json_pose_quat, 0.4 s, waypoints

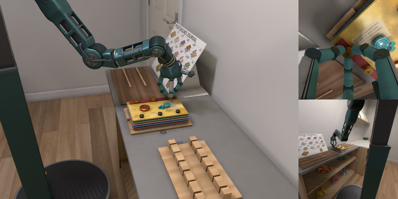R 498 -292 75, 0 1 -100, -100 -3 0, 17, tips 0 -16 150, 14 8 150, -16 9 151. Base. Camera -73 -1148 630, 42 76 -49, 88 -48 0
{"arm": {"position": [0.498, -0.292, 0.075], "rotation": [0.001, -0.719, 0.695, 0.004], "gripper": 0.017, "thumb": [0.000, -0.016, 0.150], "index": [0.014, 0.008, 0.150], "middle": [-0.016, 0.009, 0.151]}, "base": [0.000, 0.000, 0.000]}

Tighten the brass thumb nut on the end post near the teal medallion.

{"arm": {"position": [0.498, -0.291, 0.076], "rotation": [0.001, -0.591, 0.807, -0.001], "gripper": 0.014, "thumb": [0.000, 0.008, 0.135], "index": [-0.017, -0.010, 0.126], "middle": [0.016, -0.009, 0.126]}}
